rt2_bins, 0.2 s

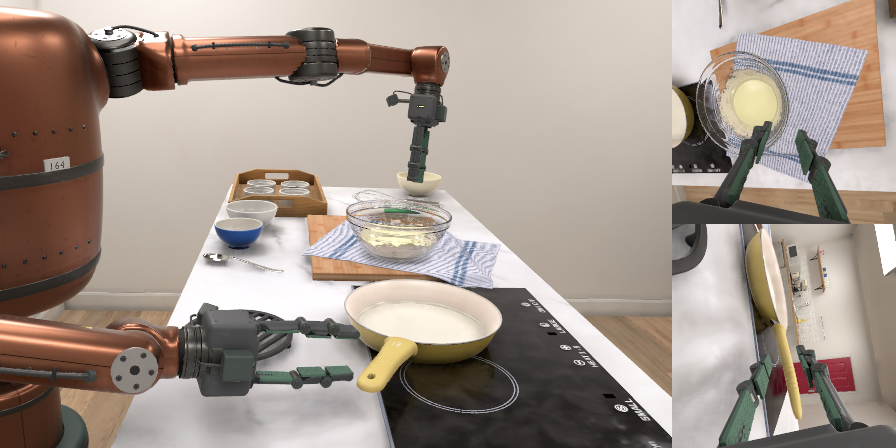R 642 212 64, 50 86 -13, 0 16 99, 45. L 321 862 181, 8 -23 -97, -32 92 -24, 44. Camera 1104 -350 450, -62 73 -27, 75 66 4

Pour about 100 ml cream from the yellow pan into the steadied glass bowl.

0 136 142 126 128 128 128 171 128 125 112 128 128 128 174
